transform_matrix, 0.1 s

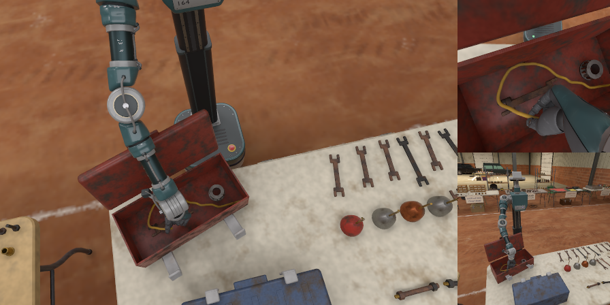R 611 -234 799, 48 -47 -74, -59 45 -67, 0, tips 14 38 125, 16 55 127, 6 45 63, -10 43 56, -22 42 51. Camera 847 -57 1959, -38 8 -92, 23 97 -1
matrix: -0.644 -0.595 0.481 0.611 -0.762 0.447 -0.468 -0.234 0.063 -0.668 -0.741 0.799; gripper: 0.000; thumb: 0.014 0.038 0.125; index: 0.016 0.055 0.127; middle: 0.006 0.045 0.063; ring: -0.010 0.043 0.056; little: -0.022 0.042 0.051

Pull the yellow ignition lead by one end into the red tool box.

matrix: -0.643 -0.595 0.482 0.612 -0.763 0.446 -0.467 -0.233 0.063 -0.668 -0.741 0.800; thumb: 0.016 0.052 0.121; index: 0.019 0.040 0.121; ring: -0.010 0.043 0.055; little: -0.021 0.042 0.051
